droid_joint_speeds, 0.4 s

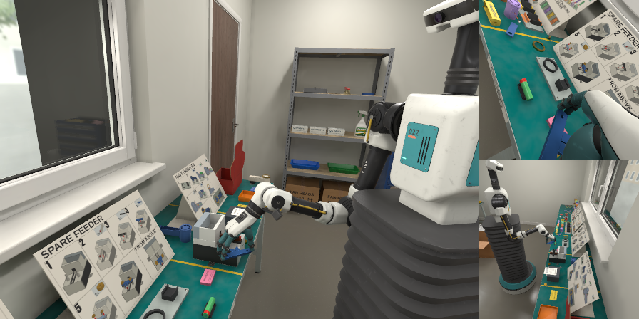R joints 3 4 105 12 -71 -13, 459 -227 878, 2 -1 -100, 97 24 2, 95, tips 15 -9 124, 24 102 125, 6 102 125, -10 43 56, -22 42 51. Torso joints 450. Base. Camera 619 530 1424, -19 -94 -27, -98 19 4

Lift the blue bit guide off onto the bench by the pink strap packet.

[0.45, 0.28, -0.97, 1.16, -0.13, -1.79, 0.16, 0.000, 0.000, 0.000, 0.000, 0.000, 0.000, 0.000, 0.000, 0.000, 0.000, 0.000, 0.000, 0.000, 0.000, 0.000, 0.000, 0.000, 0.000, 0.000]
